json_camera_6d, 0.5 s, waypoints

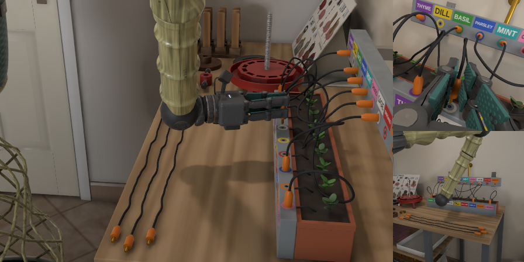R 190 -59 1234, 99 -6 13, 15 44 -89, 13. Base. Camera 642, 0 -89 -45
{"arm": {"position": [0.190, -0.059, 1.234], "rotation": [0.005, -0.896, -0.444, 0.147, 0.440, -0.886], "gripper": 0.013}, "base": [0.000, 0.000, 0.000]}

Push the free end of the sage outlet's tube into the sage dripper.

{"arm": {"position": [0.190, -0.043, 1.241], "rotation": [0.004, -0.897, -0.442, 0.151, 0.437, -0.887], "gripper": 0.000}, "base": [0.000, 0.000, 0.000]}
